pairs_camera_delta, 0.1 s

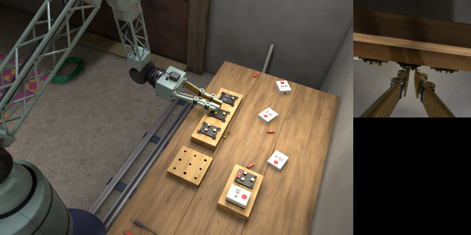R 152 -51 1130, 88 43 -22, 47 -67 58, 14. Base. Camera 886, 0 -66 -75

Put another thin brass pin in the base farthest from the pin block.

position x=+0 y=-4 z=-6 grip=+10 | base forward=+0 left=+0 turn_left=+0.0
